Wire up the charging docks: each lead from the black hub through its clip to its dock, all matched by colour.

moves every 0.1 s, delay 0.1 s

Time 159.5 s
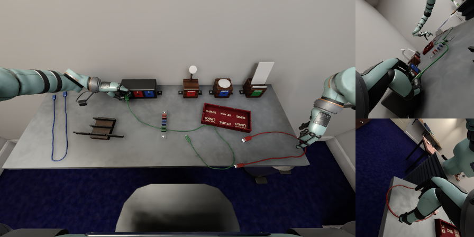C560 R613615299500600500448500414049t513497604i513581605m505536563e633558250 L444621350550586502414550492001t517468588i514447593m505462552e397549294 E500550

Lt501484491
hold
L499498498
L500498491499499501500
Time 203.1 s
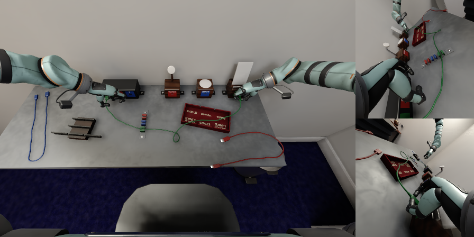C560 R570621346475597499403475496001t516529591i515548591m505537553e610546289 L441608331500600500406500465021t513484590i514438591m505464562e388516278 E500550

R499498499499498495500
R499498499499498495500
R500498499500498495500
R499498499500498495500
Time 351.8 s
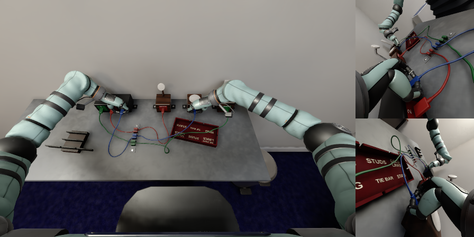C557 R521631344481596519402483492001t515530590i515548591m505538552e600584287 L437631344509599495401510505005t515474590i515450591m506462553e394586279 E500550

R500498501
R501498501
Ri506478478
hold
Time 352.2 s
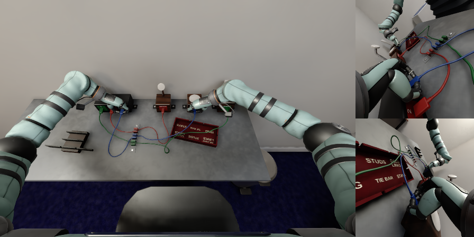C557 R521631344481596519402483492001t515529590i515548591m505538552e600584287 L437631344509599495401510505005t514474590i515450591m506462553e394586280 E500550

R502498500
R503498499
hold
R502498498
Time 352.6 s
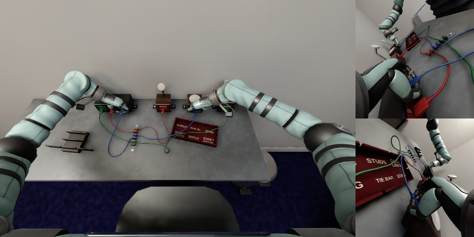C557 R521631344481596519402483492001t514529590i516548591m505538552e601584287 L437632344509599495401510505005t514474590i515450591m506462553e394586279 E500550

R503498499
hold
R501498501
hold
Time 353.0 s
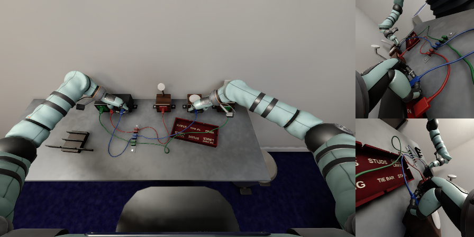C557 R522631344481596519402483492001t514529590i516548591m505538552e601583286 L437632344509599495401510505005t514474590i515450591m506462553e394586279 E500550

hold
R500499501
hold
R499499501
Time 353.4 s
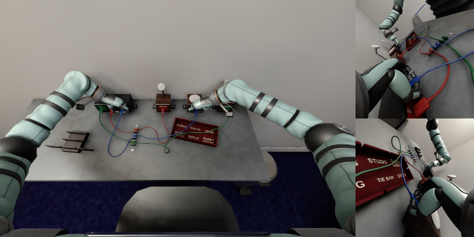C557 R522631344481596519402483492001t515529590i516548591m505538552e601584287 L437631344509599495401510505005t513474590i515450591m506462553e394586280 E500550

R500499500
R502500499
R502501499
R501499500
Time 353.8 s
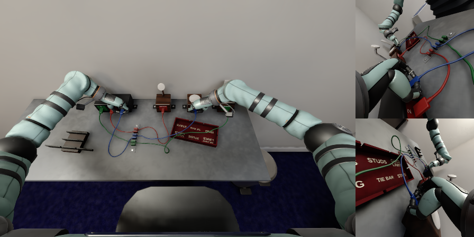C557 R522631344481596519402483492001t515529590i516548591m505538552e601584286 L437632344509599495401510505005t513474590i515450591m506462553e394586279 E500550

R501498501
hold
R501498501 Lt500491496
hold
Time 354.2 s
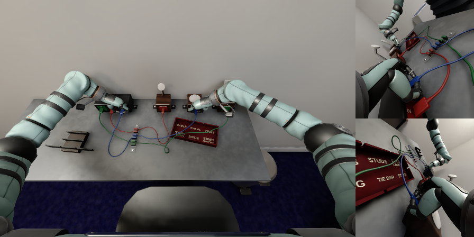C557 R522631344481596519402483492001t515529590i516548591m505538552e601584287 L437632344509599495401510505005t513474590i515450591m506462553e394586280 E500550

R501500500
R502501499
hold
R500500498
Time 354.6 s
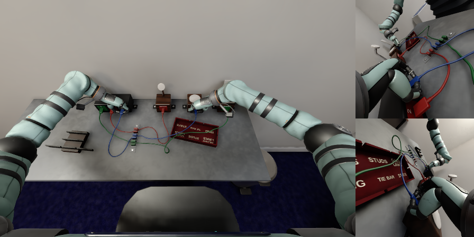C557 R522631344481596519402483492001t514529590i516548591m505538552e601584286 L437632344509599495401510505005t514474590i515450591m506462553e394586279 E500550

R499500499
R500499500
R501499501
R501499501
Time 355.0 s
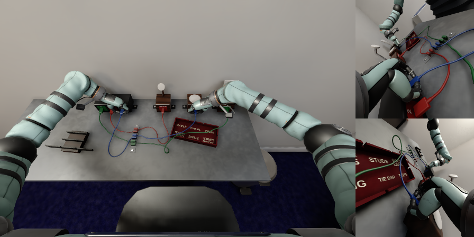C557 R522632344481596519402483492001t514529590i516548591m505538552e601584286 L437632344509599495401510505005t514474590i515451591m506462553e394586279 E500550

R500498501
hold
R501499501
Rt502520489
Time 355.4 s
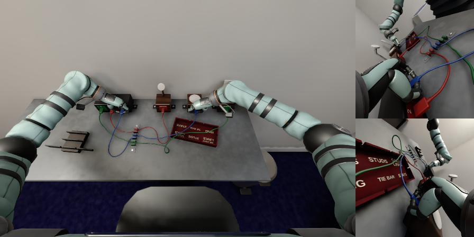C557 R522632344481596519402483492001t514529590i516548591m505538552e600584287 L437632344509599495401510505005t514474590i515451591m506462553e394586280 E500550

R501499500
R499500499
hold
R500498499
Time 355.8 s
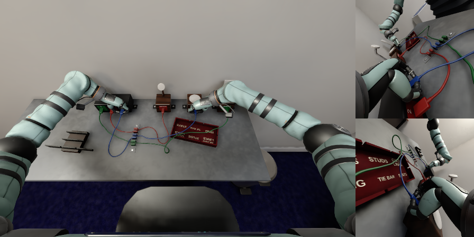C557 R521632344481596519402483492001t514529590i516548591m505538552e600584286 L437632344509599495401510505005t514474590i515451591m506462553e394586280 E500550

R499498498
R499499500
R499499501
hold
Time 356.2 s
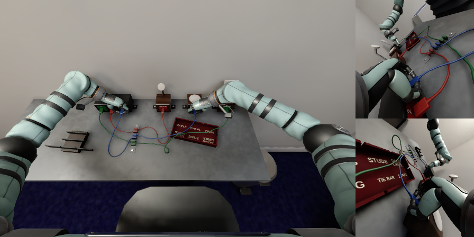C557 R521632344481596519402483492001t514529590i516548591m505538552e600584287 L437631344509599495401510505005t514474590i515451591m506462553e394586279 E500550

R501499501
R502499501
R502498500
R500497499
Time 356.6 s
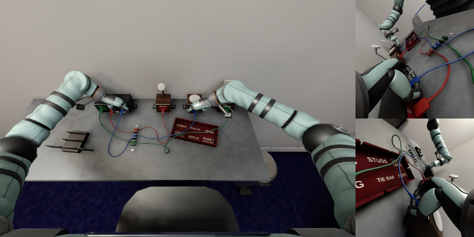C557 R521632344481596519402483492001t514529590i516548591m505538552e600584287 L437631344509599495401510505005t514474590i515450591m506462553e394586280 E500550

R500498500
R500499499
R500498498
R500497499
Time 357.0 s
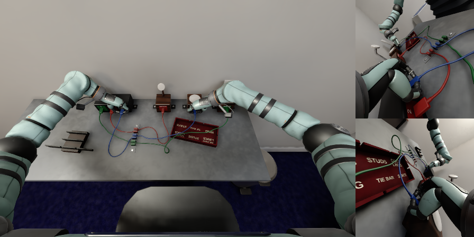C557 R521631344481596519402483492001t514529590i516548591m505538552e600584287 L437631344509599495401510505005t514474590i515451591m506462553e394586279 E500550

R500498501
hold
R501498502
R501499502
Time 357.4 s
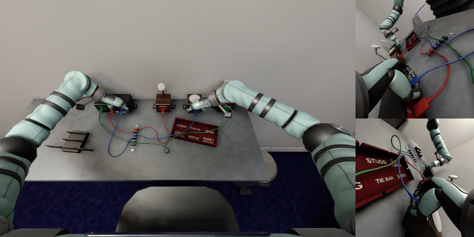C557 R521631344481596519402483492001t514529590i516548591m505538552e600584287 L437631344509599495401510505005t514474590i515450591m506462553e394586280 E500550

R501499500
R502498499
hold
R501497499
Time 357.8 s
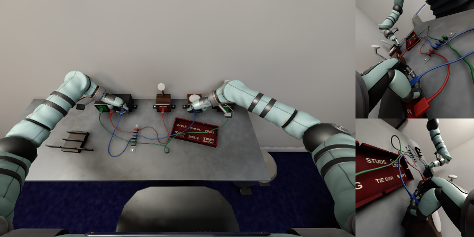C557 R521631344481596519402483492001t514529589i516548591m505538552e600584287 L437631344509599495401510505005t514474590i515451591m506462553e394586280 E500550

R501497498
R501498499
R501499501
Rt503520490i506478477
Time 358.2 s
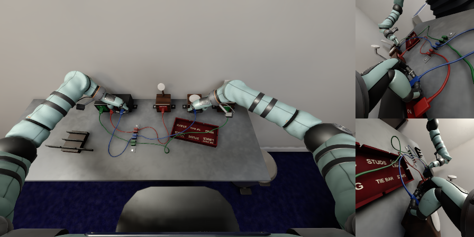C557 R521631344481596519402483492001t513529589i516548591m505538552e601584287 L437631344509599495401510505005t514474590i515451591m506462553e394586279 E500550

R500499502
hold
R501498500
R503498499
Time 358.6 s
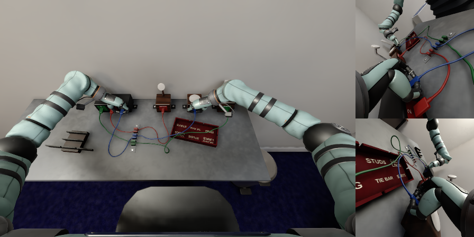C557 R521631344481596519402483492001t514529590i516548591m505538552e600584287 L437631344509599495401510505005t514474590i515450591m506462553e394586280 E500550

hold
R502500499
R501500498
R501499499
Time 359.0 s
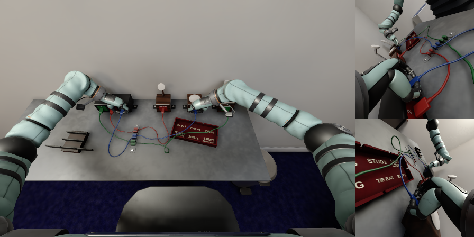C557 R522631344481596519402483492001t514529590i516548591m505538552e601584286 L437631344509599495401510505005t514474590i515451591m506462553e394586279 E500550

R501499500
R501499501
R500499502
R500498502
